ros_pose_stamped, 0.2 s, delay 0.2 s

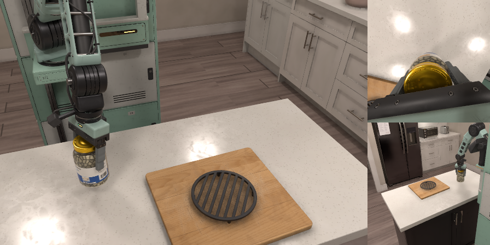R 662 -79 129, 8 -15 -99, -87 -50 1, 81. Camera 1368 -57 720, -77 27 -59, 33 95 0
pose: {position: {x: 0.6621, y: -0.0792, z: 0.1286}, orientation: {x: 0.862, y: -0.499, z: 0.072, w: 0.047}}
gripper: {position: 0.0811}

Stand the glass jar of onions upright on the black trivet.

pose: {position: {x: 0.6626, y: -0.0783, z: 0.1407}, orientation: {x: 0.862, y: -0.499, z: 0.073, w: 0.046}}
gripper: {position: 0.0710}
